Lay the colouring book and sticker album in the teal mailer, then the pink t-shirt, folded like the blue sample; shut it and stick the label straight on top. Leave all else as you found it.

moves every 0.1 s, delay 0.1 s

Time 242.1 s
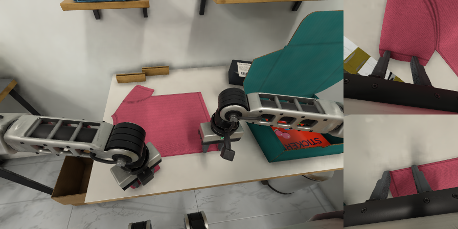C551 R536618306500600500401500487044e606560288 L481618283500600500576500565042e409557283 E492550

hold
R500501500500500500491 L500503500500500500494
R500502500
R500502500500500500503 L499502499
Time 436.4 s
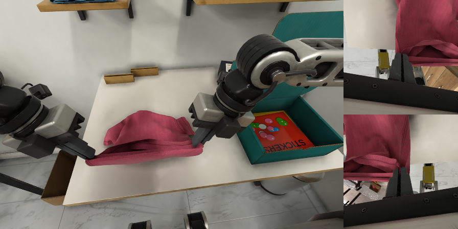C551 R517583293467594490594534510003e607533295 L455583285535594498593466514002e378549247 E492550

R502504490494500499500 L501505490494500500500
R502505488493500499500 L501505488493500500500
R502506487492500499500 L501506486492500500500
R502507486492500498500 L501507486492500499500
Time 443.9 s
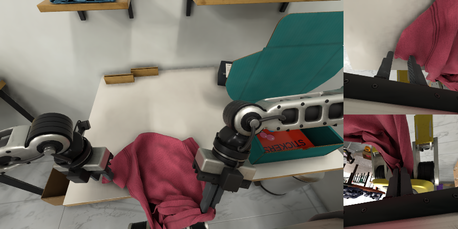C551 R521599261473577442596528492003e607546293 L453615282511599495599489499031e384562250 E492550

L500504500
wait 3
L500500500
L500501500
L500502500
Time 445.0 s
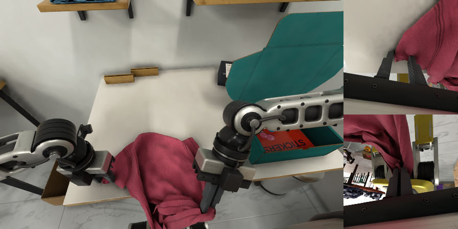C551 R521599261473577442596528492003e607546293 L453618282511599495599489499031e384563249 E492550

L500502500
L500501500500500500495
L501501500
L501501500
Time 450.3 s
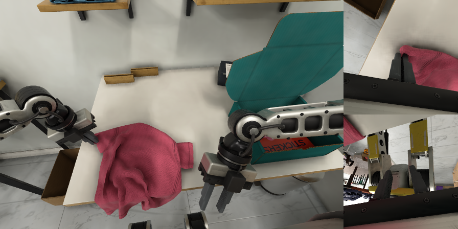C551 R526606263474579444596528494036e611547289 L435616313518598509587480545003e382560249 E492550

R507480507504499499500 L500500500
R507479510506499498500
R504484513507498498500
R501491516508498498500
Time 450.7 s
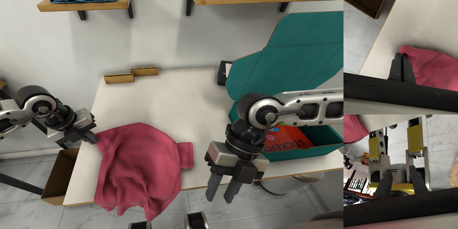C551 R529597267476584451597526498036e613541288 L435616313518598509587480545003e382560250 E492550

R499496519509499498500
R498499521509499498500
R497500523509499498500
R496500524509499498497
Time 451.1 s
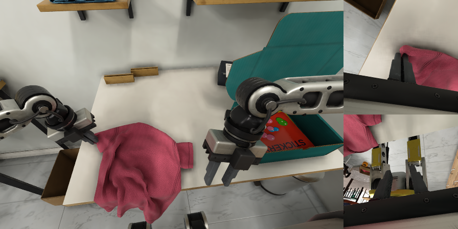C551 R528596275480590461597523502036e611539290 L435616313518598509587480545003e382560250 E492550

R495500526509499498497
R495501527509498498500
R496501527509499498500e491493509
R496501527510499498500
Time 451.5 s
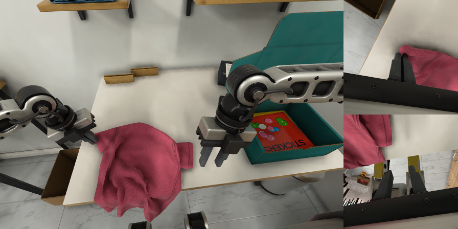C551 R526596287483595473598520507033e607538294 L435616313518598509587480545003e382560249 E492550

R495503527510499497500
R495505527509500497500
R495509526508500498500
R496512525508499498500
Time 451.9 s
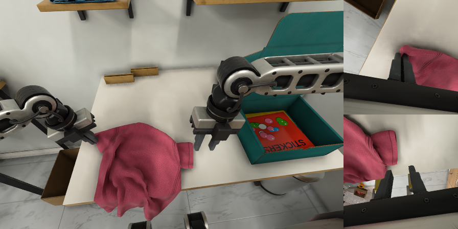C551 R524598299487598487598514510033e603536298 L435616313518598509587480545003e382560249 E492550

R496512522507499498500
R496511518506500499500
R497509514504500499500
R498507510503500499500
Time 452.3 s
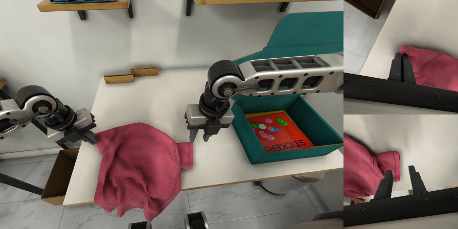C551 R522603308490599496599511512033e599538301 L435616313518598509587480545003e382560249 E492550

R499504506
hold
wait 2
R499500499500501500500
R498500498500502500500
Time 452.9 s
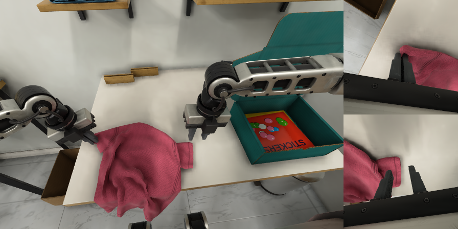C551 R522605310490600498599510513033e598539302 L435616313518598509587480545003e382560249 E492550

R496501496501503499500
R495501495501504498500
R495502495500504498500
R495504496500505498500
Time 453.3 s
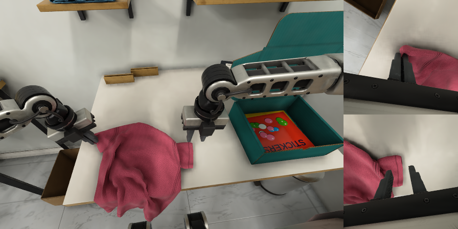C551 R520605309492600499599508508033e596539303 L435616313518598509587480545003e382560249 E492550

R495505496500505498500
R495505496500505498497
R496505496500504498500
R496506497500504498500
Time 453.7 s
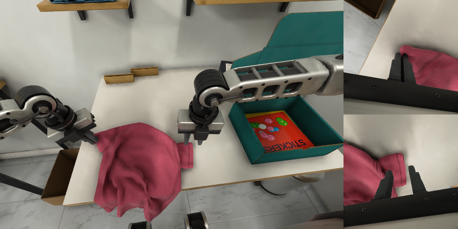C551 R518607307495600500600505501030e592541305 L435616313518598509587480545003e382560249 E492550

R496507497500505498500
R496508497500505498500
R496509497500504498500
R496510498500503498500e491502504
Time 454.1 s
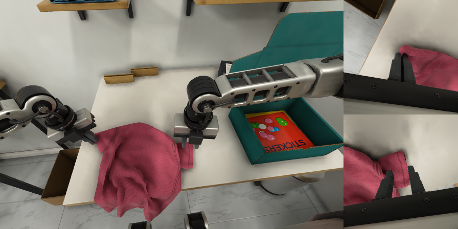C551 R516610305498600500600502494030e588542306 L435616313518598509587480545003e382560249 E492550

R496511499
R496512499
R498510499
R499507499
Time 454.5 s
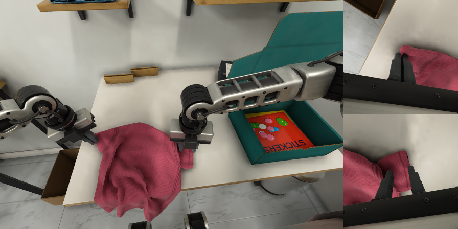C551 R514616304500600500600500491030e585545307 L435616313518598509587480545003e382560249 E492550

R499504499
hold
hold
hold
hold
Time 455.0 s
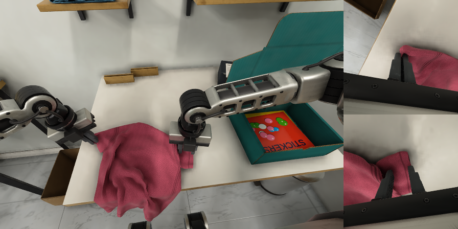C551 R514617304500600500600500491030e584546307 L435616313518598509587480545003e382560249 E492550

R500501500
R500502500
hold
R500501500
R500501500
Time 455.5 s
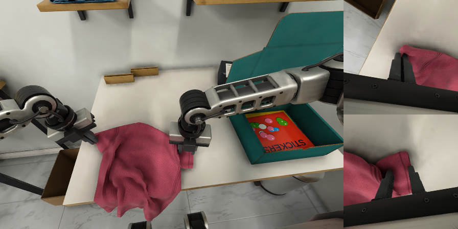C551 R514618304500600500600500491030e584546307 L435616313518598509587480545003e382560249 E492550

R500502500
hold
R500501500500500500492
hold
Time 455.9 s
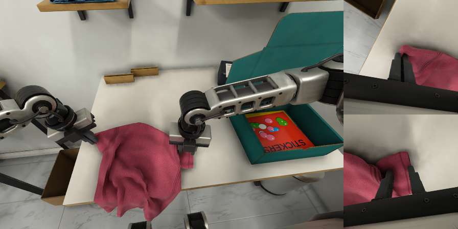C551 R514618304500600500600500491030e584546307 L435616313518598509587480545003e382560249 E492550

R500501500
R500502500500500500503
R500502500500500500497
hold
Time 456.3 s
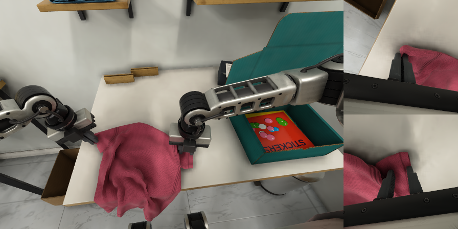C551 R514619304500600500600500491023e584547307 L435616313518598509587480545003e382560249 E492550

hold
R500501500
R500502500500500500493
hold
hold
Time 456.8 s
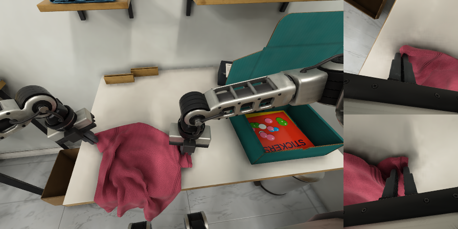C551 R514619304500600500600500491013e584547307 L435616313518598509587480545003e382560250 E492550

hold
R500502500500500500497
R500502500500500500497
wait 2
R501502500500500500497
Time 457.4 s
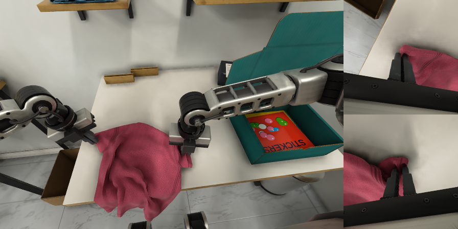C551 R514619304500600500600500491010e584547307 L435616313518598509587480545003e382560250 E492550

hold
R500502500500500500503
hold
R501502500500500500495
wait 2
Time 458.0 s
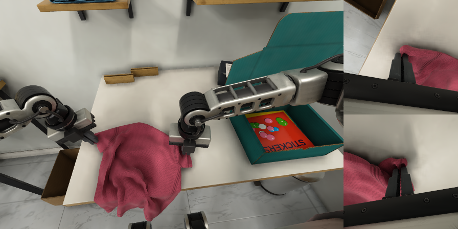C551 R514619304499600501600501491003e584547307 L435616313518598509587480545003e382560250 E492550

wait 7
R501499501500500500500 L499498500
R502496501501499501500 L499496500501500500500
R503493501502498501500 L499494500502500500500
R504490502502498501500 L498492500502500501500
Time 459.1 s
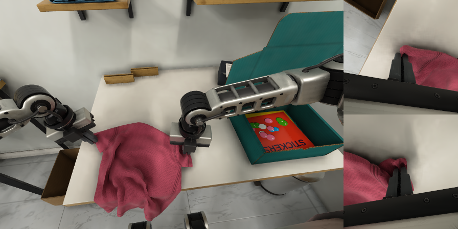C551 R514618304499600501600501492003e585546307 L434615313518598510587480545003e382559249 E492550

R505488504502497502500 L498490500503501501500
R506487504503497502500 L498489500503501501500
R506487505503496502500 L498489500503501500500
R506487507503496502500 L498490499503502500500
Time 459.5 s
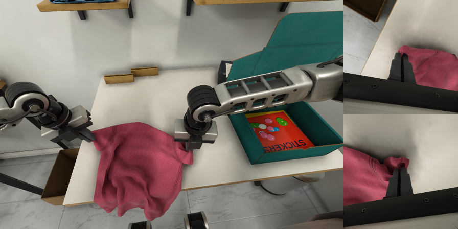C551 R517612306496600505600504497003e590542305 L433610313516598514588479543003e380557247 E492550

R507488509503496502500 L498490499503502501500
R507489509503496502500 L498490499503502501500
R506489510503496502500 L497490498503502500500
R506489510503496502500 L498490498503502500500
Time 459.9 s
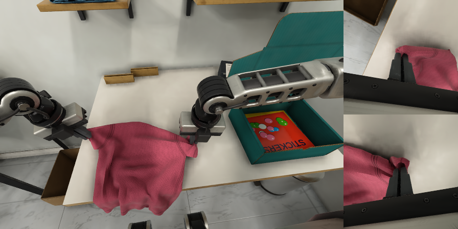C551 R520608309492599509600507503003e595540303 L433606312516597518589478539003e379555246 E492550

R505489510503495502500 L498490498503502500500
R505489511503495502500 L498490499504502500500
R505489511503496502500 L497490500504502501500
R505489510503496503500 L498490500503503501500
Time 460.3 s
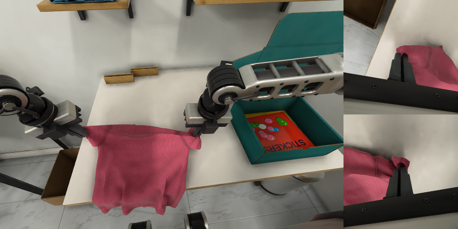C551 R522603314489599513599510511003e599537301 L432602311516596522591476535003e377552243 E492550

R504489510503496503500 L498490500503503500500
R503489510503495502500 L498490501503503500500
R503489510503495502500 L498489501502503500500
R503489510502495502500 L498489502502502500500
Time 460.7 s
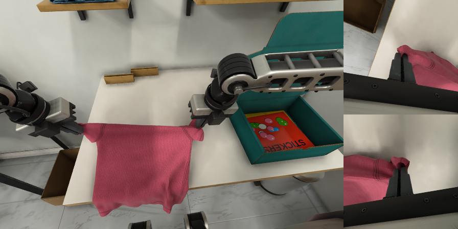C551 R524598318484597516598513518003e603535298 L431597312517595526592475530003e376550241 E492550

R503489509502495502500 L498489503503502501500
R502490509503496502500e505492496 L498490503503503501500
R502491509502496502500 L498491503502503500500
R501492508502496501500 L499492503502502500500
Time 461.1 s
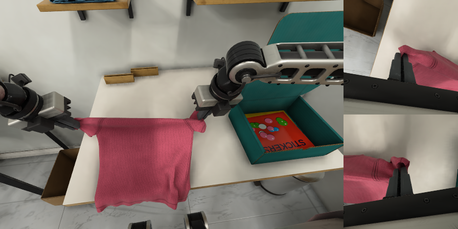C551 R525593323479596519596516525003e606533296 L430592313517594529594475525003e376549240 E492550

R501494506502497501500 L499494503502501500500
R501496504501498501500 L499495502502501500500
L500497501501501500500
R500499501 L500499500
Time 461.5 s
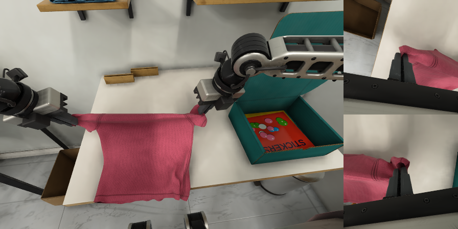C551 R525590325477595520594517530003e607531295 L429590314518593532594474522003e375548240 E492550

hold
hold
hold
hold
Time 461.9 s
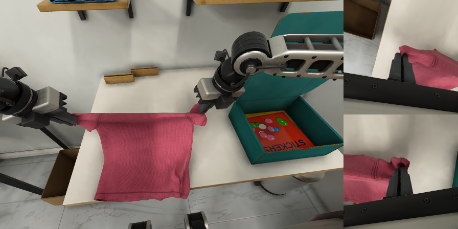C551 R525590326477595520594517530003e607531295 L430589314518593532594474522003e376548240 E492550

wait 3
R500500502501500500500 L499501502501500501500
R500501504502501500500 L499501504
R499501505502501500500 L499501506502500501500
R498501506503501500500 L498501507504500501500
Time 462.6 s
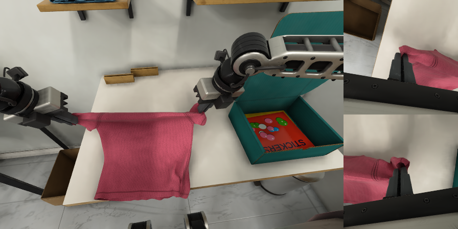C551 R525590327477595522594516529003e607532295 L429590315517593533595475521003e376548241 E492550

R498501508505501499500 L498501509504500502500
R498501510505501499500 L498501510504499502500
R498502511505502500500 L498502511505499502500
R498502511505502500500 L498503512505500502500
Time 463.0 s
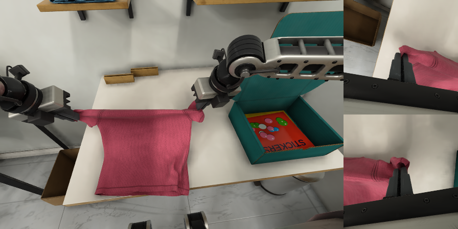C551 R524591331478593529595514528003e605532296 L428590319514591538595476521003e376549242 E492550

R498502512506502500500 L498503512505500502500
R498502512506502500500 L497503512505500503500
R498502512505502499500 L497503512505499503500e501501503
R498503512505502499500 L498503512505499502500e501500503
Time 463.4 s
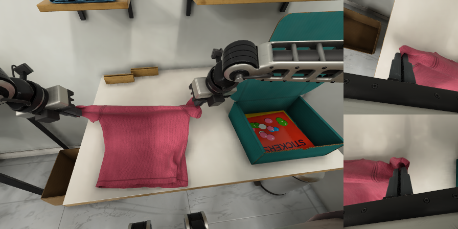C551 R523592337480590538596511526003e603533298 L427592325510588546596479519003e377551243 E492550

R498503512506502499500 L498502512505500502500
R498503512506502500500 L498503512505500502500
R498503512506502500500 L497503512505500502500
R498503512505502500500 L497503512505500503500
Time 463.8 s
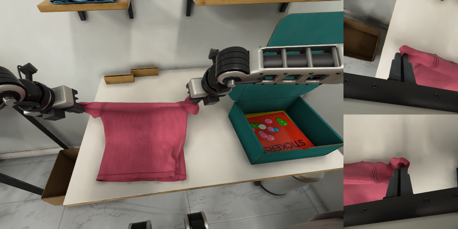C551 R522593341481587545597508524003e602535299 L426593330508585552596480518003e378552245 E492550

R498503513505502500500 L498503512505499503500
R498503513506502500500 L498504512505499502500
R498504513506502500500 L497505512505499502500
R498504513505502500500 L497504512505499502500
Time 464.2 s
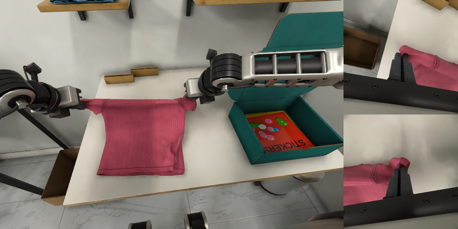C551 R521595347483583553597506521003e600537300 L425595335504581558597482518003e379554246 E492550

R497504513505502500500 L498504513505500503500
R498504513506502500500e494501504 L498504513505500503500
R498505514506502499500e492502505 L497505513505499502500
R498505514505502499500 L497505513505499502500
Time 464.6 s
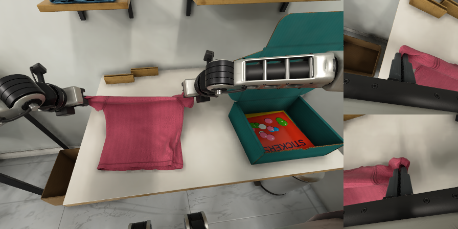C551 R520597354485578561598504519003e596538303 L424597342500576564597485518003e381557248 E492550

R498505513505502500500 L498505512505500502500
R498505512505501500500 L498504511504500502500
R499505511504501500500 L498504510504499502500
R499504510504502500500 L498504509504499502500
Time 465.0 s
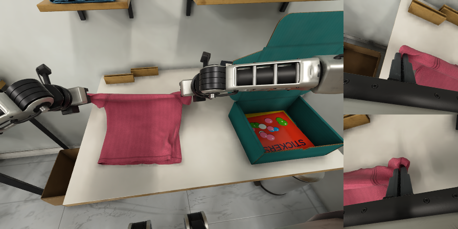C551 R519599359486574566599503517003e594541304 L423599346498573569598487517003e382559250 E492550

R499503507503501500500 L499503507
R500502505502501500500 L499502505502500501500
R500501503
hold
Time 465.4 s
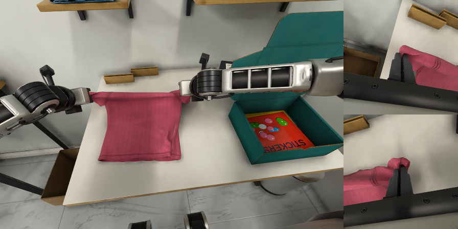C551 R519600362488571569599503515003e592543304 L423600349496570572598488517003e383561251 E492550

hold
hold
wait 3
R500501499 L500502500499500500500
R500503499500500499500 L500505499
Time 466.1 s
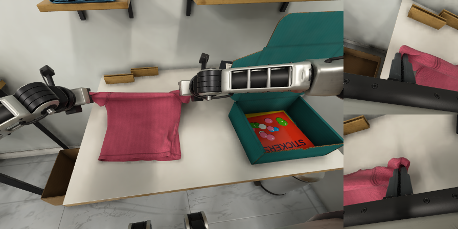C551 R518600362488571569599503515003e592543304 L423600349496570571598488517003e383561251 E492550

R500505498499500499500 L500508497498500500500
R500506497499501499500 L500510497498500500500
R500507497498501499500 L500511497497500499500
R500508497 L500512498496500499500
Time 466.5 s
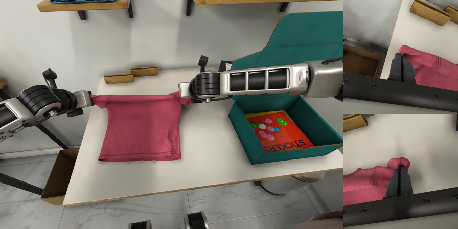C551 R518603361489573568599502514003e591544305 L423604348497572569598488518003e384562251 E492550

R500509498498500499500 L500511499496500499500
R500509499498501499500 L500510500496500499500
R499509499498501499500 L499509501495500498500
R500509500498501498500 L499508502495500498500
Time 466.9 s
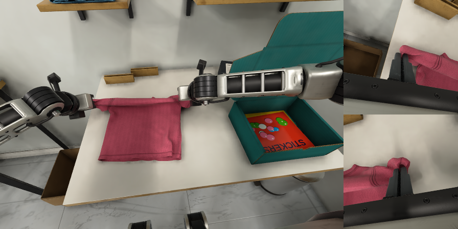C551 R518606360490574566599501513003e590545305 L423609348498576565597487519003e385563251 E492550

R501508501498501498500 L500507503496500499500
R500508501498501499500e495499503 L500506503496500499500e502498506
R499509502498501499500 L500506503496500499500e502497507
R499508503498501498500 L500506504496500499500
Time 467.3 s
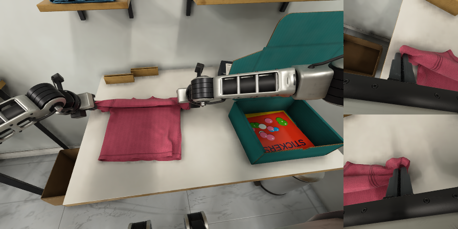C551 R518610361493576564599499512003e588546306 L423612349500581559597486520003e386563254 E492550

R500508503498501498500 L500505504495500499500
R500507505499501498500 L499505504495500499500
R499506506 L499504505496500499500
R498505506499501499500 L500504505496500499500
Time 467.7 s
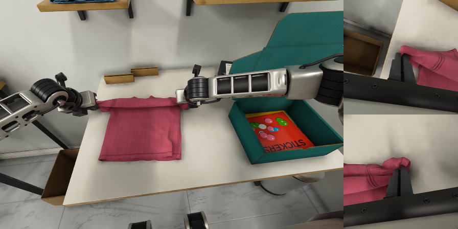C551 R518613362496578562599497510003e585547307 L422614351501585553597486521003e388563258 E492550

R499504506499502498500 L501503505496500499500
R499504506499502498500 L500503505496500499500
R498504506499501498500 L499502505496500499500
R498503505500501498500 L500502504496500499500
